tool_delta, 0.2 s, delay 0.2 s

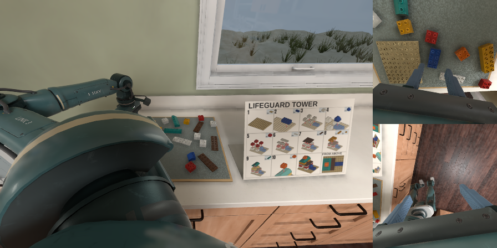R 445 33 -124, 0 100 0, 54 0 -84, 110. L -243 394 499, -1 100 -1, -25 -1 -97, 47. Base. Head 57 37. Camera 498, 0 60 80, 100 0 0

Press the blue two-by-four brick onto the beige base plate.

L501498535500500499500 B500500500
